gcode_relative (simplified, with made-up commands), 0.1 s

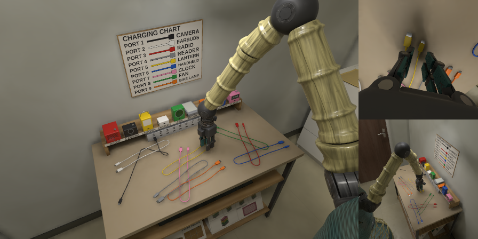R 521 -548 40, -3 -2 -100, -74 67 1, 30. Base. Camera 477 211 852, 18 -74 -64, -98 -19 -5

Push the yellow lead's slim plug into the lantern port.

G91 G1 X-0.3 Y-0.4 Z-2.5 A0.0 B0.0 C0.2 S30.1
